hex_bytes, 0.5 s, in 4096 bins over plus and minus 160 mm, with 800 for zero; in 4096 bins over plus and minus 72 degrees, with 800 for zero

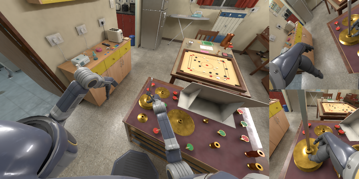R 130 635 428, -41 83 39, 68 -1 73, 28, tips 15 17 124, 15 77 126, 6 44 74, -10 41 66, -21 39 59. L -151 449 373, 0 100 0, -21 0 -98, 96, tips 15 12 123, 21 -106 124, 4 -106 125, -13 -107 122, -28 -104 102. Base. Head 12 49. Camera 1529, 0 76 65, 100 0 0

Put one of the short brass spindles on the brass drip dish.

3DD84F3D88BA81F706B678008008007FF7EF8008008008008008008008008008008058057FD800800800000800800800800800800800800800800800800800800800800800800800800
